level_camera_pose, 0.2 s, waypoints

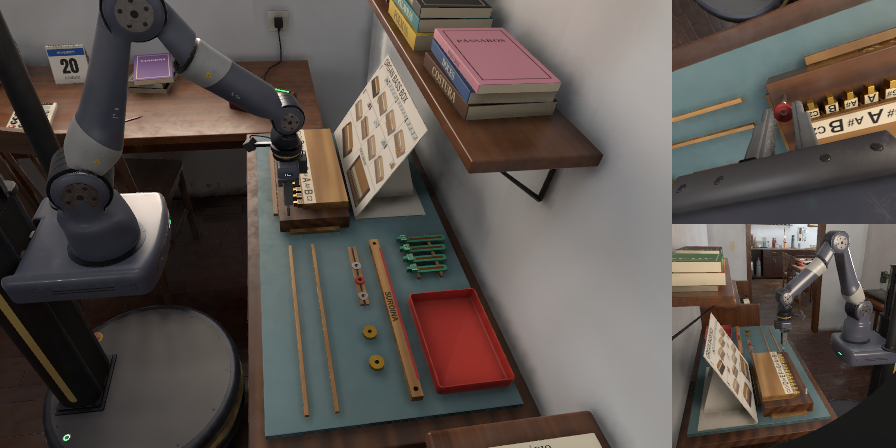R -87 716 863, 0 100 -1, -14 1 99, 21. Base. Camera 830, 3 68 73, 100 -4 0
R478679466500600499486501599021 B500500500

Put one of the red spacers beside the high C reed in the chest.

R478680466500600499486501599000
